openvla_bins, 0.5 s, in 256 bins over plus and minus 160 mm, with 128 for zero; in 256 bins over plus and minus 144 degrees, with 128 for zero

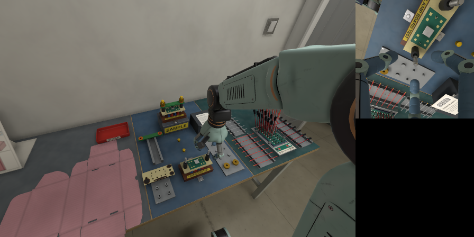R 130 124 583, 0 74 67, -36 -63 69, 60, tips 0 -38 147, 33 19 147, -33 19 147. Base. Camera 611, 0 -75 -66

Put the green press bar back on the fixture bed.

85 97 135 128 128 128 109 128 128 128 128 128 128 128 128 128 128 128 128
